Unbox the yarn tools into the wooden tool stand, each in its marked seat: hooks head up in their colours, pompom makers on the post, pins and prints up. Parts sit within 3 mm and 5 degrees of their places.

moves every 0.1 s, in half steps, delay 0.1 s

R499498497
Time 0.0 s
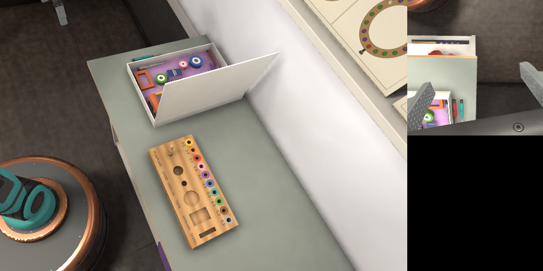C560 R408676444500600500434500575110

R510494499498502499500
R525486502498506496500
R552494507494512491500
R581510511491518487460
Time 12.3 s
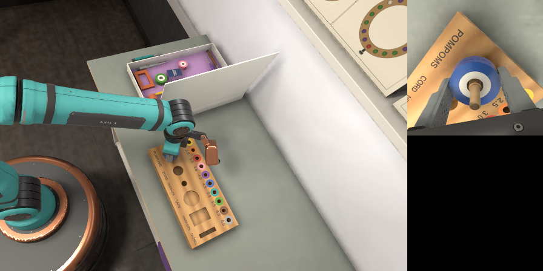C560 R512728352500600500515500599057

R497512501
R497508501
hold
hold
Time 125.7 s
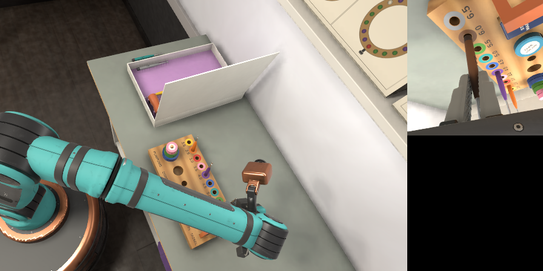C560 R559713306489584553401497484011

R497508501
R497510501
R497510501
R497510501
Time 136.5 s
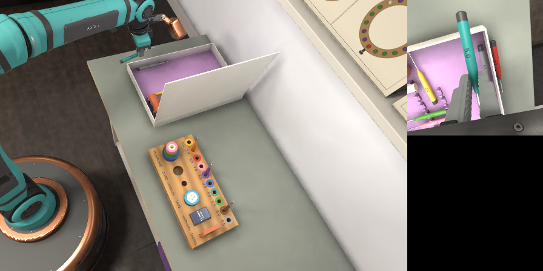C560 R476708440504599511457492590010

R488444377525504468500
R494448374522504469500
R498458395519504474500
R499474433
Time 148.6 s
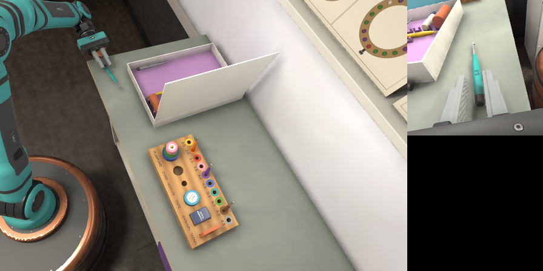C560 R443733443557535426420501440020

R503472492554524477500
R503478492564530474500
R504482490568536474500
R504486493570540475500
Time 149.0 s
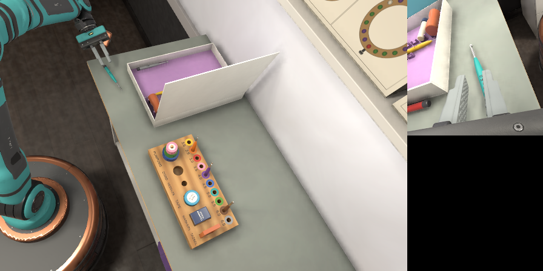C560 R444729442552551431415528456020

R504488493569544477500
R504490493568548479500
R503490492566552482500
R503492492562554484500
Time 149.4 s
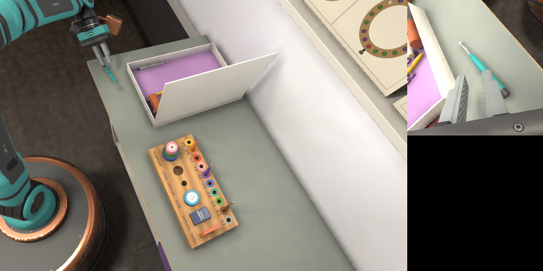C560 R444727441543570443413550496020

R501492494560558488500
R504494493557560491500
R503494495556562493500
R504496493554564496500
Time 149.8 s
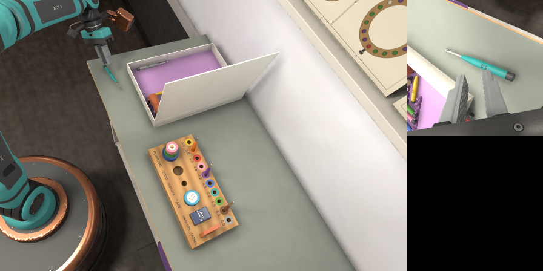C560 R445726440531585458424549542020

R501496494552566500500
R501496494550568503500
R501496494546570505500
R503496495544570509500
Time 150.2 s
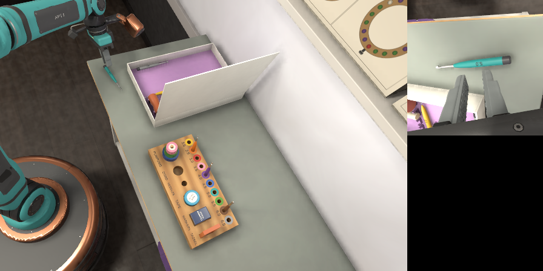C560 R445726440518595476448530580020

R503498495542572512500
R503498495539572517500
R500498496535572520500
R502500497533572523500
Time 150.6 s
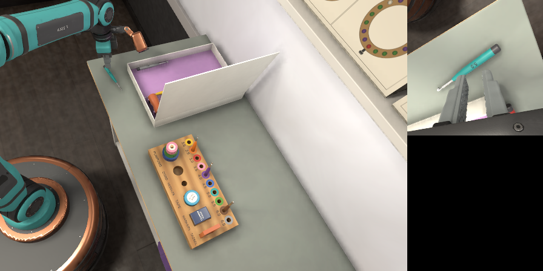C560 R446726439504600495486506599020

R501500494531574526500
R501502494529574530500
R500502496525572535500
R502504497522570537500
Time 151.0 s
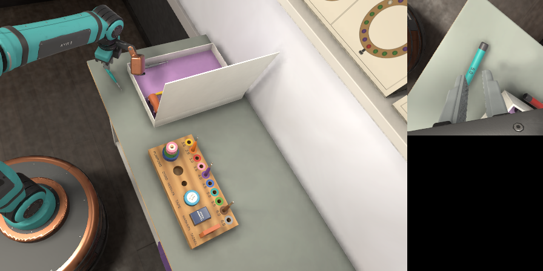C560 R446727439489598514530490595020

R502506497521566539500
R502508497516562538500
R499508497513554536500
R499510497510544532500
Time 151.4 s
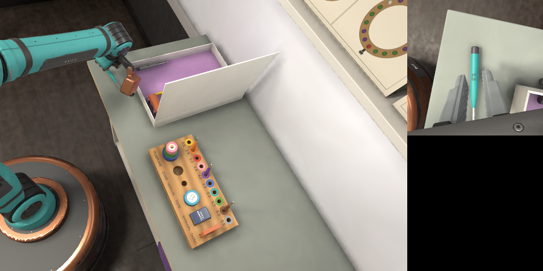C560 R447728438476592531566491575020

R499512497506532525500
R499514497504520517500
R501510498502510508500
hold
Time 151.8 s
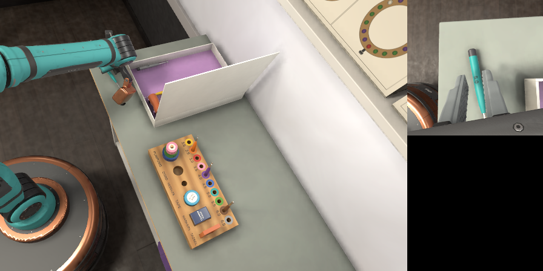C560 R447731438470587539579500561020

hold
R498498499
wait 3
R498514499
R499528497
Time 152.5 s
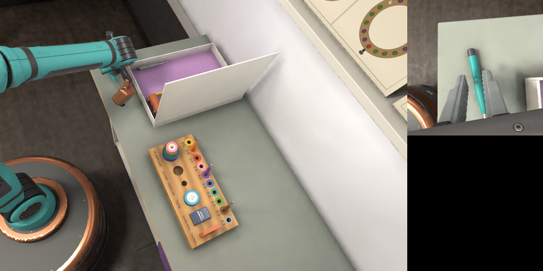C560 R447731438470587540580500560020

R499538497
R499536497
R499526497
R498516499
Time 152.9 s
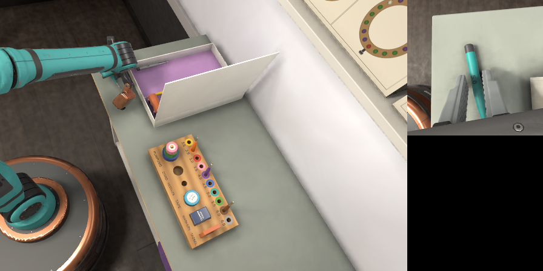C560 R447737438470587540580500560020

hold
hold
hold
R499498497500498500496
hold
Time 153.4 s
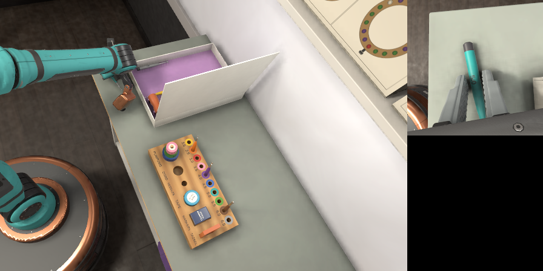C560 R447739438470587540580500560020

R499498497500500500496
hold
R498498499500500500497
hold
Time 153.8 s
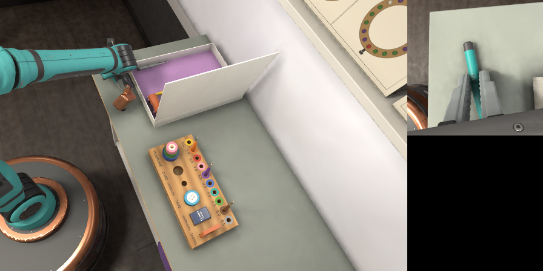C560 R447739438470587540580500561012

R500498500500500500497
R498498499500500500497
R499488497500500500497
R499468494500500500497
R502458475500498496500
